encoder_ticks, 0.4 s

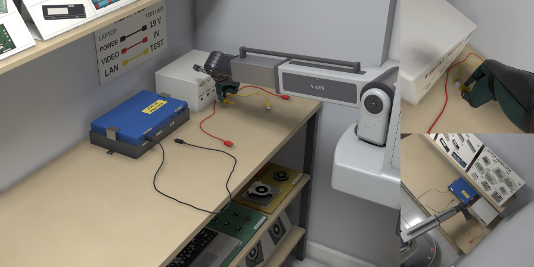R joints 10 82 169 -38 -73 91, 720 -219 55, 11 -1 -99, 0 -100 1, 0, tips 13 37 121, 16 60 122, 7 33 70, -8 29 64, -17 31 57. Torso joints 692. Base. Camera -300 1497 1074, 47 -72 -51, -84 -54 -2
2157,2980,169,1620,1221,3082,0,13,37,121,16,60,122,7,33,70,-8,29,64,-17,31,57,692,0,0,2048

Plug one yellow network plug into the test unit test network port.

2148,2941,112,1612,1244,3114,0,21,71,101,23,23,104,7,33,70,-8,29,63,-17,31,57,692,0,0,2048
